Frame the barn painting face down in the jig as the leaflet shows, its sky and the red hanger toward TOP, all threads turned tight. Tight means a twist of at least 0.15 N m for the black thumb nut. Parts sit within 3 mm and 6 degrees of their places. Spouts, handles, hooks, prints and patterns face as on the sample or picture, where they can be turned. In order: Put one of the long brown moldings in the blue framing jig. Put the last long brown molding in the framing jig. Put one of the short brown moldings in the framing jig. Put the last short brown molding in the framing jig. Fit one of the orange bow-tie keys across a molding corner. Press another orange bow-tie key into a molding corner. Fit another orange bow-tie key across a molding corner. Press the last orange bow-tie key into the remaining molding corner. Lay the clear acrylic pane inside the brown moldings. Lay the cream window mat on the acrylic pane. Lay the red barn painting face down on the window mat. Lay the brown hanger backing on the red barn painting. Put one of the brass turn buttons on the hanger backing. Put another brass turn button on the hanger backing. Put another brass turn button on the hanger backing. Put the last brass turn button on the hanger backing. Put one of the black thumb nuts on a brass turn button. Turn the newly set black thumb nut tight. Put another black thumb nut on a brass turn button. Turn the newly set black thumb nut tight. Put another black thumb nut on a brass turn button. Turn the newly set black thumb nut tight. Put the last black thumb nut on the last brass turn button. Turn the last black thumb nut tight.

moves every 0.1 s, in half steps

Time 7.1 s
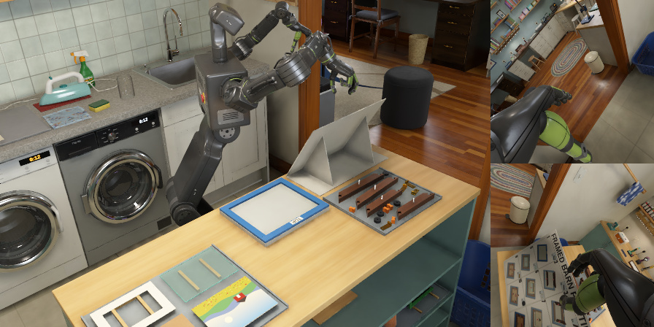C531 R586682688499600501599501486044t515518624i524577626m506576625r490540566l478539560e532635618 L566684833500600500403500476096t515512623i521394624m504394625r487393622l472396602e489685849

R541496387500532500500t500499500i500499500m500499500e483544456
R541498385498532500500t500508499i500496499m500495499r500500499l501500499e483540462
R541496387498530498500t500503500i500499500m500499500r499500500l501500500e489544468
R541496389498530498500t500508499i500495499m500496499r500500499l500500499
R543498389500530500500t500498500i500501500m500501500r500500501l500500501
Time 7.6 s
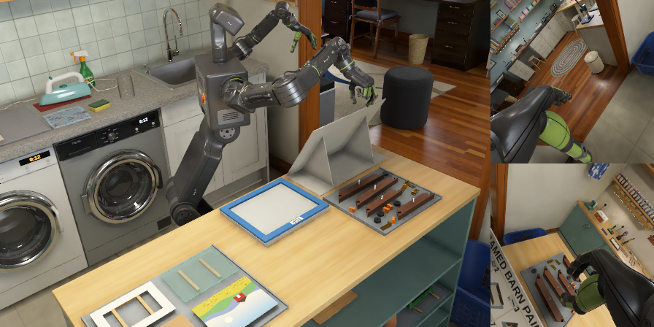C531 R599681655500600500590500456034t515522624i524572625m506572625r490540565l479539559e528648607 L566684832500600500403500476096t515512623i521394624m504394625r487393622l472396602e489685849

R543502389500532500500
R541512389498532500500
R539524393498530498500
R536550407498528498500
R528574423498526498500
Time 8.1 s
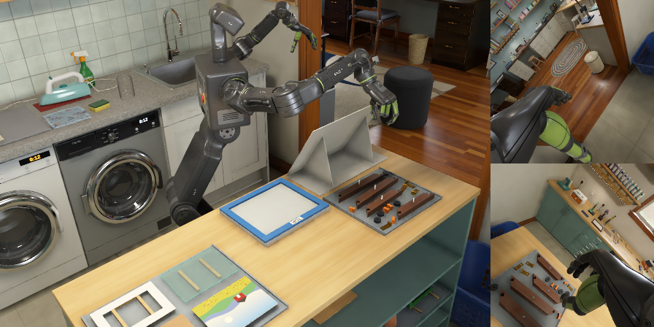C531 R610686628499600501576501435038t515520624i524573625m507573625r490540566l479539560e527654604 L566684832500600500403500476096t515512623i521394624m504394625r487393622l472396602e489685849

R519596453498520498500
R508610482500514498500
R498616508
R493614522
R489614528498500500500e516538504
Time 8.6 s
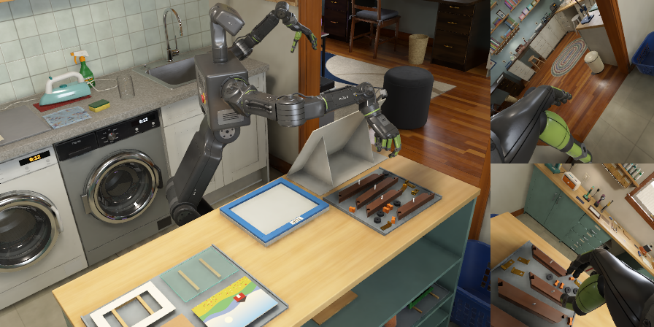C531 R613717622500600501566501425038t515520624i524573625m507573625r490540566l479539560e529663603 L566684832500600500403500476096t515512623i521394624m504394625r487393622l472396602e489685849

R487614526
R489612524
R493602522
R494582512
R496554504
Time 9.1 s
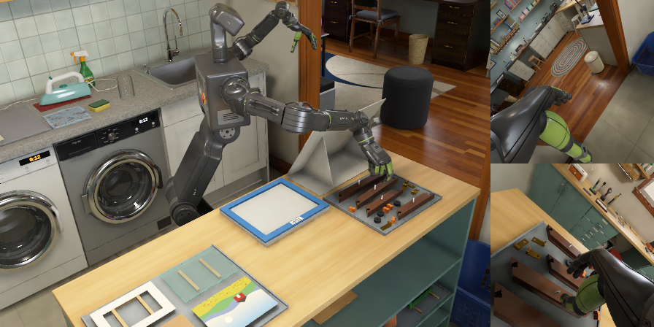C531 R611744628499600500566501425038t515520624i524573625m507573625r490540566l479539560e534671606 L566684832500600500403500476096t515512623i521394624m504394625r487393622l472396602e489685849

R496524502
R496506500
hold
R498496500
hold
hold
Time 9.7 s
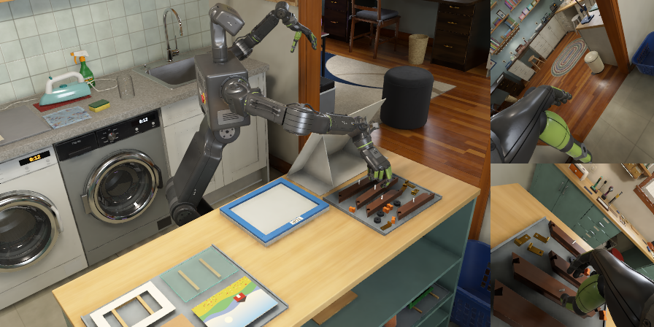C531 R611749628499600500566501425038t515520624i524573625m507573625r490540566l479539560e534672606 L566684832500600500403500476096t515512623i521394624m504394625r487393622l472396602e489685849

R498494502
hold
hold
R498496500
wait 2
R494512504
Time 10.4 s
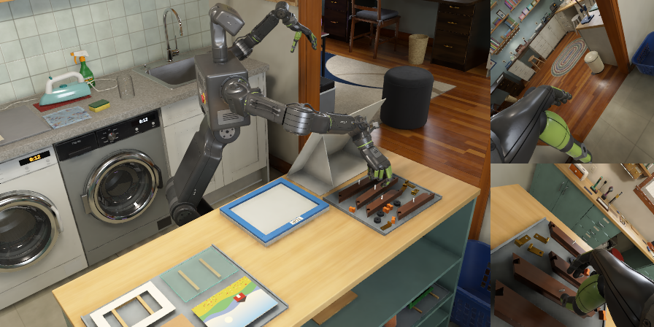C531 R611748628499600500566501425038t515520624i524573625m507573625r490540566l479539560e534672606 L566684832500600500403500476096t515512623i521394624m504394625r487393622l472396602e489685849

R490526508500502498500
R490530506
R494528502
R496526500
R498522500
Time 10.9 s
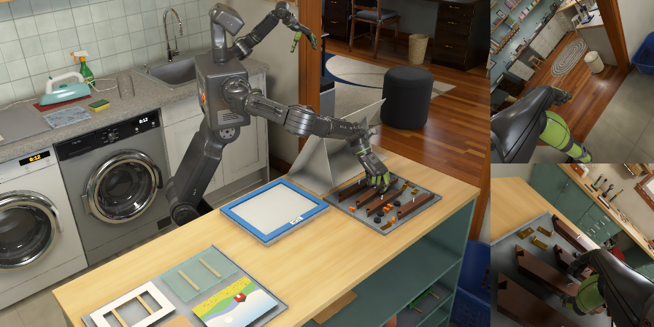C531 R610756629500600500565500424038t515520624i524573625m507573625r490540566l479539560e536674607 L566684832500600500403500476096t515512623i521394624m504394625r487393622l472396602e489685849

R498512500
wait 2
R498496500
hold
Rt500504500i500496500m500496500
hold
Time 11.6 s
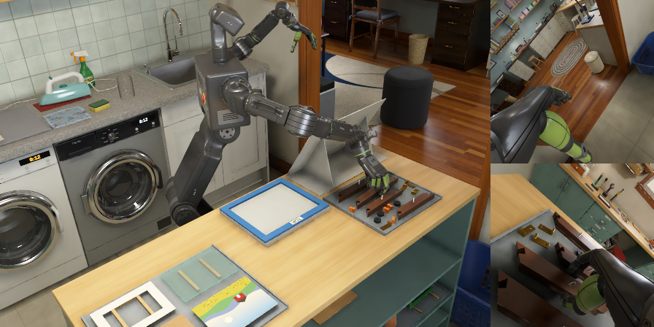C531 R610758629500600500565500424034t515522624i524571625m507571625r490540566l479539560e537675608 L566684832500600500403500476096t515512623i521394624m504394625r487393622l472396602e489685849

Ri500496500m500496500
Rt500503500i500496500m500496500
Ri500496500m500496500
Rt500503500i500496500m500499500
Rt500501500i500499500
Rt500508498i499497499m500497499r500500498l500500498
